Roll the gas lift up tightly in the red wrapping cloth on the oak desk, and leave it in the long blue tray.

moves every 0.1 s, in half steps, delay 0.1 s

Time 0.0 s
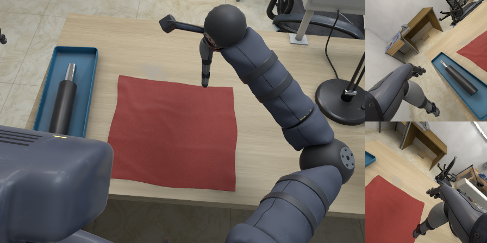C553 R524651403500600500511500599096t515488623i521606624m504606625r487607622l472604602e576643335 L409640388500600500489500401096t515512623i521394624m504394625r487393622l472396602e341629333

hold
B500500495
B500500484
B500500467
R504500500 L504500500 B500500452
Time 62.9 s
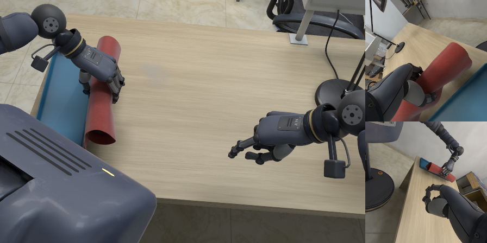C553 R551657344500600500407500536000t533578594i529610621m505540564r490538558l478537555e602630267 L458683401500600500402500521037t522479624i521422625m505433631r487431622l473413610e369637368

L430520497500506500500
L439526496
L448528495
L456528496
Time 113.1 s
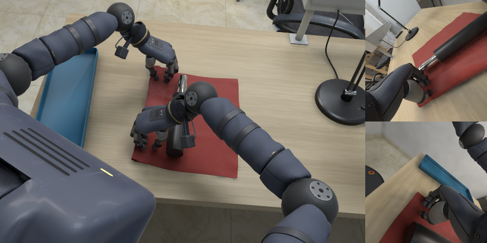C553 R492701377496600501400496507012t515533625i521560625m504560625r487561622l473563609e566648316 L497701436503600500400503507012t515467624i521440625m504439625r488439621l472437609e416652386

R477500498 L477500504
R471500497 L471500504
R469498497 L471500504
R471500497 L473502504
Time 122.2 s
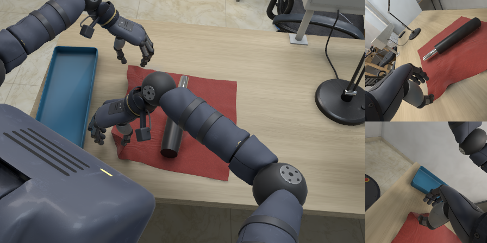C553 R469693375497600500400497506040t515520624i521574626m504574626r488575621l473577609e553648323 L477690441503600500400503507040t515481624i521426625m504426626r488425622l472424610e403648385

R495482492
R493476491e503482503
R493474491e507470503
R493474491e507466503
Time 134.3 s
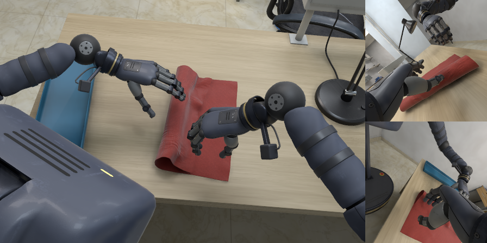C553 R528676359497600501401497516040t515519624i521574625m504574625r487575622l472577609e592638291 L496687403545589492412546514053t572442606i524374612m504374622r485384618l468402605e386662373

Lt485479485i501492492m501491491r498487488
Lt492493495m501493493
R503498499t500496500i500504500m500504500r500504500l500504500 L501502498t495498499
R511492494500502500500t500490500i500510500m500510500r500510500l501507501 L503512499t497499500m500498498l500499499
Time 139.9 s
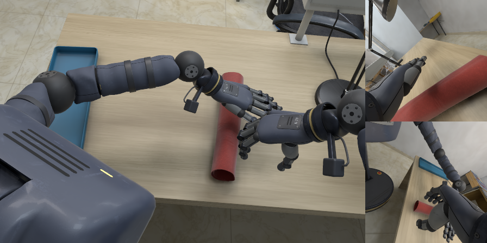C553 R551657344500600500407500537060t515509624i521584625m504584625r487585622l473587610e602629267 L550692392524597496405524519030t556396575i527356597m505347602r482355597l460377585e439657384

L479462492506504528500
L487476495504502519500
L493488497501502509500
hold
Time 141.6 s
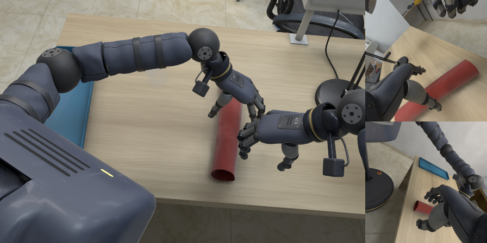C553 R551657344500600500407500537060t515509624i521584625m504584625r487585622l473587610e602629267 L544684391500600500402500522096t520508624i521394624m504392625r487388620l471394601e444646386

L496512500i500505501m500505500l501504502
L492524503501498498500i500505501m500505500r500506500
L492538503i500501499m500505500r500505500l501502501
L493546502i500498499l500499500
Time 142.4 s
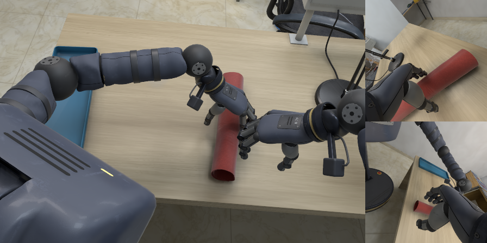C553 R551657344500600500407500537060t515509624i521584625m504584625r487585622l473587610e602629267 L542697392500600500402500521086t515505624i521405627m504402625r488401621l472399604e441652385

L500516500t500493501i500495499m500502500r500503500l500503502
Lt500501500i500497498m500500501r500499500l500499500
Lt500502500m500499500r500499500l500499500
Lt500500499i500503499m500503500r500503500l500501501
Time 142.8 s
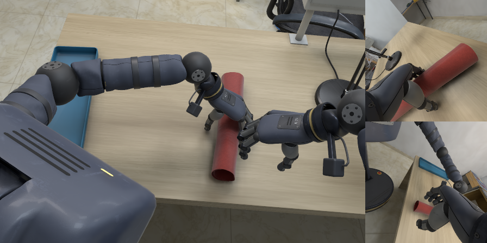C553 R551657344500600500407500537060t515509624i521584625m504584625r487585622l473587610e602629267 L542701391500600500402500521084t515501625i521400626m504403625r488403621l472402606e441654384

Lt500497500i500504500r500505500l501503502
L500500500t500496500i500506500m500505500r500505500
Lt500495500i500506500m500505500r500505500l500503501
Li500505500m500505500r500505500l500505502
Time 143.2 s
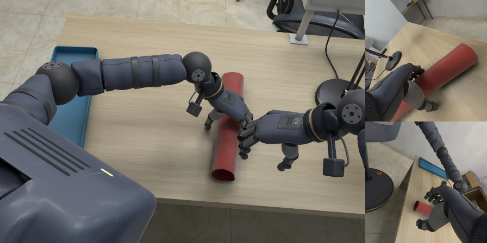C553 R551657344500600500407500537060t515509624i521584625m504584625r487585622l473587610e602629267 L542701391500600500402500521081t515501625i521405625m504406625r488406622l473404607e441654384

Lt500496500i500505500m500505500r500505500l500506502
Lt500496500i500506500m500505500r500505500l500506501
Lt500496500m500505500r500505500l500504500
Lt500496500i500505500m500505500r500505500l499501499
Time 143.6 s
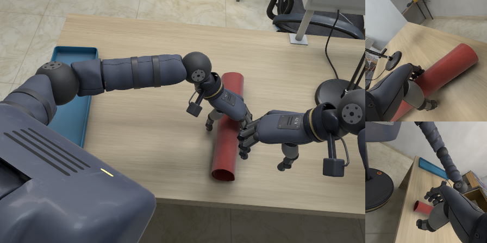C553 R551657344500600500407500537060t515509624i521584625m504584625r487585622l473587610e602629267 L542701391500600500402500521069t515496625i521412625m504412625r488412621l473413610e441654384

Lt500496500i500505500m500505500r500505500l499499499
Lt500496500i500505500m500505500r500505500l499498499
Lt500496500i500505500m500505500r500505500l499498499
Lt500496500i500505500m500505500r500505500l499493498
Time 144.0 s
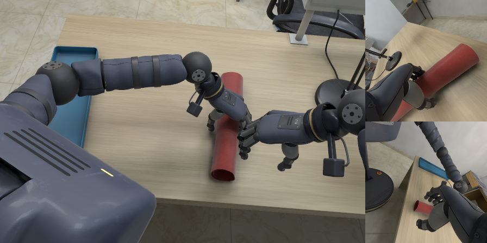C553 R551657344500600500407500537060t515509624i521584625m504584625r487585622l473587610e602629267 L542701391500600500402500521058t515491625i521417625m504418625r488418621l473417611e441654384

Lt500496500i500505500m500505500r500505500
Lt500496500i500505500m500505500r500505500
Lt500496500i500505500m500505500r500505500
Lt500496500i500505500m500505500r500505500
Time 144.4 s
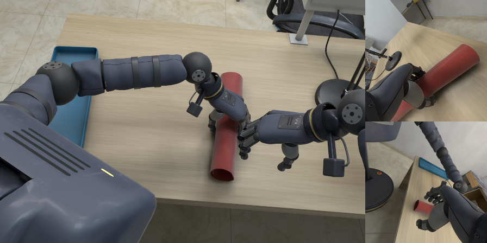C553 R551657344500600500407500537060t515509624i521584625m504584625r487585622l473587610e602629267 L542701391500600500402500521049t515486625i521422625m504423626r488423622l473412610e441654384

Lt500496500i500505500m500506500r500505500
Lt500495500i500505500m500506500r500505500
Li500506500m500506500r500506500
Lt500499500i500506500m500507499r500506500
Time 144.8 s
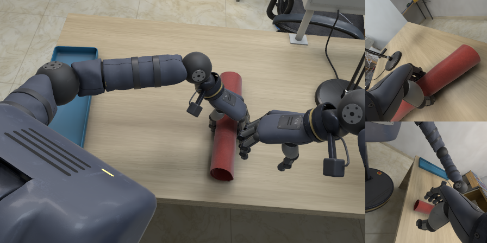C553 R551657344500600500407500537060t515509624i521584625m504584625r487585622l473587610e602629267 L542701391500600500402500521044t515485625i521425626m504427626r488427622l473411609e441654384

Li500507500m500508499r500506499
Lt499499500i500508500m500503499r500507499
Lt499498500i500508500r500507499
Lt499499500i500504499m500503499r500507499
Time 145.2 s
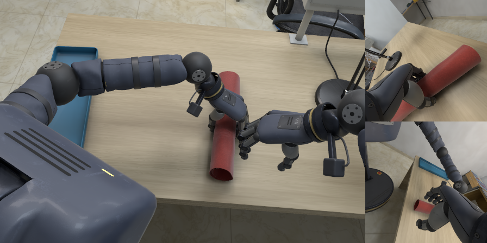C553 R551657344500600500407500537060t515509624i521584625m504584625r487585622l473587610e602629267 L542701391500600500402500521044t516489625i521429626m504430626r487430622l472411609e441654384

Lt500486498i500509497m500506498r500503499
Lt501474495i500515495m500508497r501505498l500499500
Lt502465492i500519494m500510496r501506498
Lr501505499
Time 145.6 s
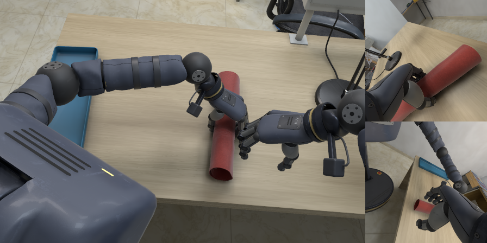C553 R551657345500600500407500537060t515509624i521584625m504584625r487585622l473587610e602629267 L542701391500600500402500521042t516488624i521430626m504432626r487432622l472411609e441654384

Ll500501500
Lm501511497
hold
Ll500501500
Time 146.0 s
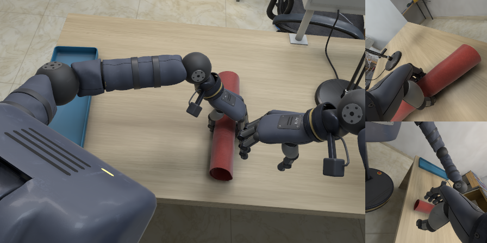C553 R551657345500600500407500537060t515509624i521584625m504584625r487585622l473587610e602629267 L542701392500600500402500521041t516487624i521430626m504431626r488431622l472412609e441654384

Li499520494l500502500
Lm500512496
Lt501467492
Ll500501500
L498496499
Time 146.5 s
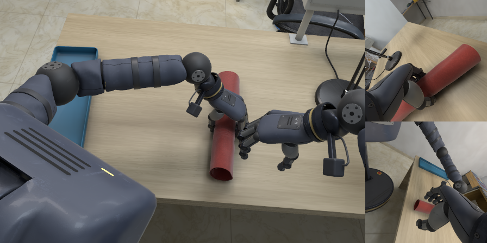C553 R551657345500600500407500537060t515509624i521584625m504584625r487585622l473587610e602629267 L542701392501600500402501521041t516487624i521430626m504431626r488431622l472415609e441654384

L498494499t501467493l500501500
Li499521494l500501500
Ll500501500
Ll500501500
Ll500501500
L498486499
L498470499l500501500
L500448500
L499426497r500506498l500501500
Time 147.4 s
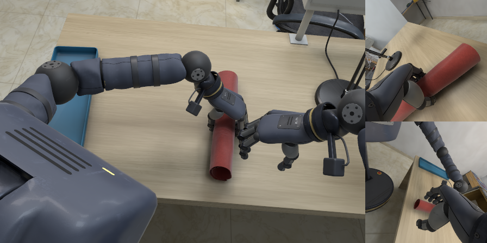C553 R551657345500600500407500537060t515509624i521584625m504584625r487585622l473587610e602629267 L542700392500600500402500521041t517487624i521430626m504432626r488431622l472417609e441653385

L484412498
L458412503502498501500l500501500
L427436511e432468517
L398468514e406486511
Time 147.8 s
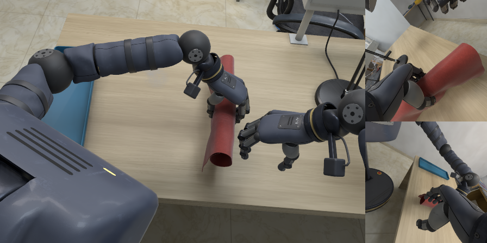C553 R552657345500600500407500537060t515509624i521584625m504584625r487585622l473587610e602629267 L538684392500600500402500520041t517487624i521430626m504432626r487431622l472418609e437646387

L382488517l500501500e390496503
L378494516499498502500e387500493
L379494514t501466492e388496485
L381496514l500501500e389494477
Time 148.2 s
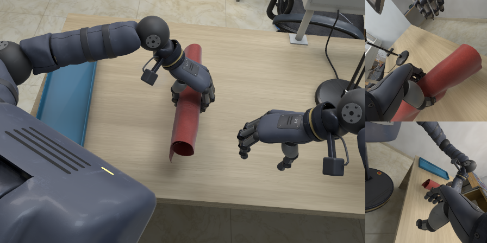C553 R551657345500600500407500537060t515509624i521584625m504584625r487585622l473587610e602629267 L514680396500600501402500519041t517487624i521430626m504432626r487431622l472419609e414645388

L380496516e394490470
L380494516500498500500e398486463
L385494516l500501500e406480460
L396494514e418480458
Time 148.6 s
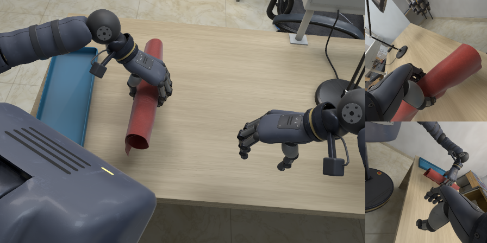C553 R551657345500600500407500537060t515509624i521584625m504584625r487585622l473587610e602629267 L487681399500600501402500518041t517487624i521430626m504432626r487431622l472420609e390643381

L417494509499500502500e437484463
L444494506l501501500e462484477
L469496503
L489494502
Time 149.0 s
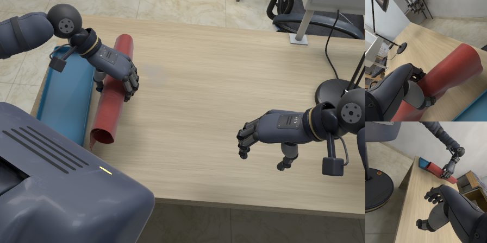C553 R551657345500600500407500537060t515509624i521584625m504584625r487585622l473587610e602629267 L469681402500600500402500518041t517487624i521430626m504432626r487431622l472421609e376640373

Ll500501500
hold
hold
Ll500501500
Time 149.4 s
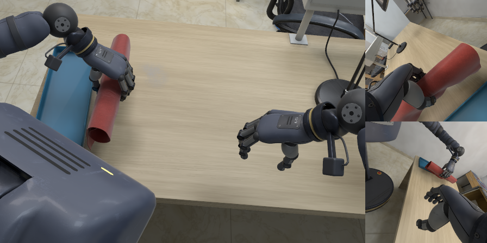C553 R551657345500600500407500537060t515509624i521584625m504584625r487585622l473587610e602629267 L467681402500600500402500518041t517487624i521430626m504432626r487431622l473422609e375639373

hold
L501494496
Ll500501500
hold
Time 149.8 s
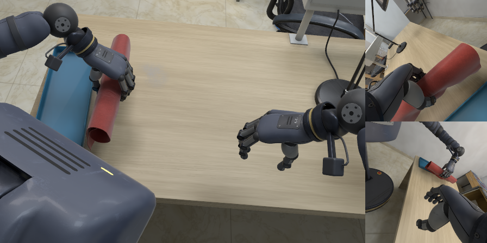C553 R551657345500600500407500537060t515509624i521584625m504584625r487585622l473587610e602629267 L467681402500600500402500518041t517487624i521430626m504432626r487431622l472422609e375639373

hold
Ll500501500
hold
hold
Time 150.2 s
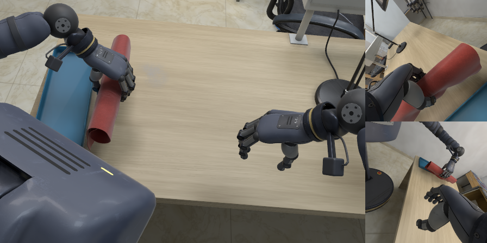C553 R551657345500600500407500537060t515509624i521584625m504584625r487585622l473587610e602629267 L467681402500600500402500518041t517487624i521430626m504432626r487431622l472423609e375639373

Ll500501500
hold
Ll500501500
Ll500501500
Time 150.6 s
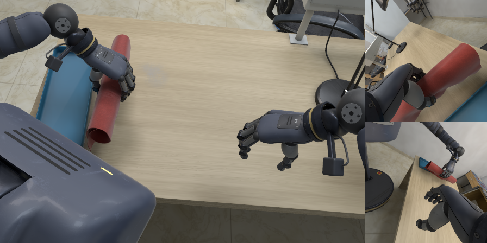C553 R551657345500600500407500537060t515509624i521584625m504584625r487585622l473587610e602629267 L467681402500600500402500518041t517487624i521430626m504432626r487431622l472424609e375639373

hold
Ll500501500
Ll500501500
L492496499501498498500
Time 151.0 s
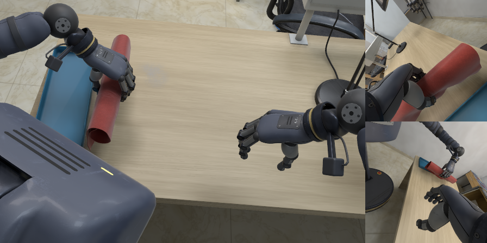C553 R551657345500600500407500537060t515509624i521584625m504584625r487585622l473587610e602629267 L467681402500600500402500518041t517487624i521430626m504432626r487431622l472425609e375639373

L477500500500496489500l500502500
L456508498500494478500
L430518497501490470500
L420524497501488468500l501502500
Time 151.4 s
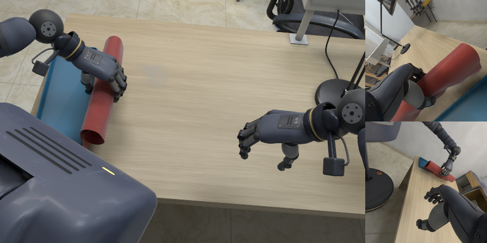C553 R551657345500600500407500537060t515509624i521584625m504584625r487585622l473587610e602629267 L461684402511599500402511515041t517487624i521430626m504432626r487431622l472427609e368638368

L423522499500492477500
L432520498501496487500
L443520497501498498500l500501500
L452522497500500506500m501512496l500501500
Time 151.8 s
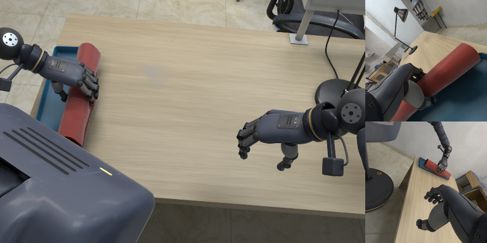C553 R551657345500600500407500537060t515509624i521584625m504584625r487585622l473587610e602629267 L445690402526597501404525509041t518487624i521430626m504432626r487432622l473429609e356630354

L465522495499500515500
L475520497501500520500l500501500
L482514497501500520500l500502500
L484508498500500517500
